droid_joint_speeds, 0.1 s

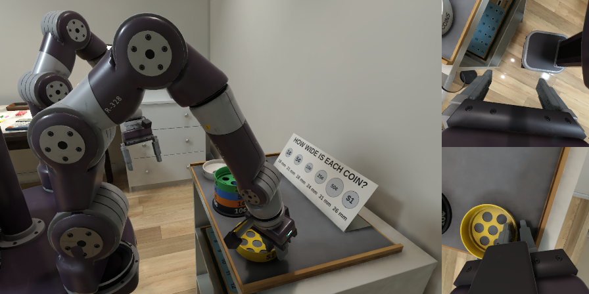R joints 28 2 33 116 47 16 -76, 398 -318 40, 37 3 -93, 8 -100 0, 22. L joints 24 0 19 130 29 41 40, 299 215 69, 3 -34 -94, -100 3 -5, 94. Torso joints 553. Camera 21 -601 486, 55 73 -40, 80 -60 1

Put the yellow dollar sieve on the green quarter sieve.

[0.00, 0.00, 0.00, 0.00, 0.00, 0.00, 0.00, 1.00, 0.00, 0.00, 0.00, 0.00, 0.00, 0.00, 0.00, 0.00, 0.000]
